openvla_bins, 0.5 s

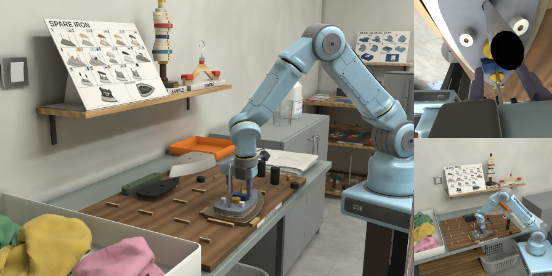R 120 160 1286, 7 94 33, -87 -10 49, 51. Base. Camera 513, 0 -98 -22

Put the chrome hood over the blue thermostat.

86 73 174 126 127 131 30 128 128 128
